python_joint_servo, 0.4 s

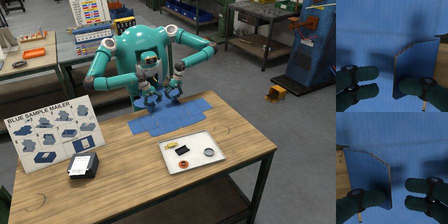R joints 63 50 -62 119 75 -76 -12, 361 -66 869, 0 30 -96, 1 96 30, 21, tips 0 -16 127, 12 23 130, -12 22 130. L joints 69 52 -69 119 78 -70 -11, 360 65 870, -1 -29 -96, 1 96 -29, 22, tips 0 16 126, 12 -23 131, -12 -22 131. Torso joints 486. Base. Camera 1584 -461 1739, -75 30 -59, 41 91 -7
right.servo_j([1.092, 0.870, -1.079, 2.071, 1.313, -1.328, -0.209])
right.gripper.move(0.021)
right.move_thumb(0.000, -0.016, 0.127)
right.move_index(0.012, 0.023, 0.130)
right.move_middle(-0.012, 0.022, 0.130)
left.servo_j([1.202, 0.907, -1.213, 2.072, 1.359, -1.230, -0.193])
left.gripper.move(0.022)
left.move_thumb(0.000, 0.016, 0.126)
left.move_index(0.012, -0.023, 0.131)
left.move_middle(-0.012, -0.022, 0.131)
torso.move(0.486)
base.move(0.000, 0.000, 0.000)

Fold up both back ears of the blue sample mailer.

right.servo_j([0.936, 0.888, -1.047, 2.038, 1.287, -1.104, -0.347])
right.gripper.move(0.030)
right.move_thumb(0.000, -0.024, 0.131)
left.servo_j([1.045, 0.929, -1.184, 2.038, 1.331, -1.004, -0.329])
left.gripper.move(0.030)
left.move_thumb(0.000, 0.024, 0.131)
left.move_middle(-0.012, -0.023, 0.131)
